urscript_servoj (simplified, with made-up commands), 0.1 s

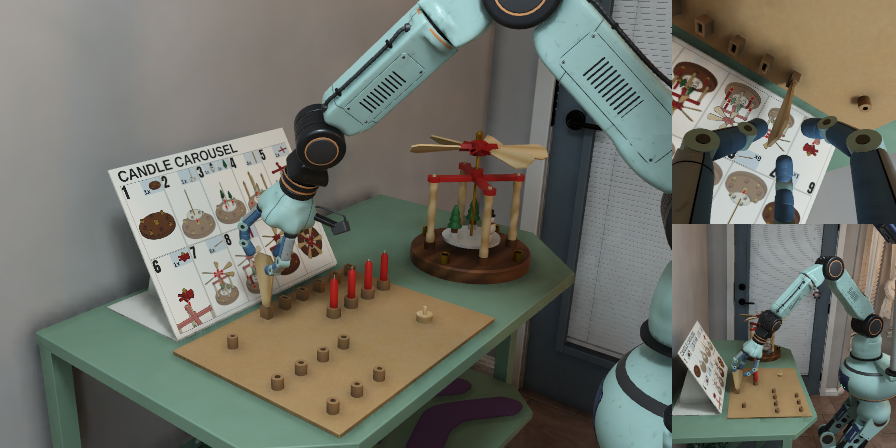R joints -19 31 97 -35 23 -41, 596 163 952, 46 -3 -89, 1 100 -3, 38, tips 0 -26 147, 23 14 146, -24 14 146. Torso joints 277. Base. Camera -200 1002 1436, 58 -74 -35, -79 -62 2
servoj([-0.3343, 0.5442, 1.6855, -0.6098, 0.3964, -0.7232])
rq_move(187)
set_thumb([0.000, -0.026, 0.147])
set_index([0.023, 0.014, 0.146])
set_middle([-0.024, 0.014, 0.146])
set_torso([0.277])
set_base([0.000, 0.000, 0.0000])

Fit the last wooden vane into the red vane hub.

servoj([-0.3226, 0.5906, 1.6472, -0.5946, 0.3907, -0.7458])
rq_move(201)
set_thumb([0.000, -0.021, 0.147])
set_index([0.019, 0.011, 0.146])
set_middle([-0.020, 0.012, 0.146])
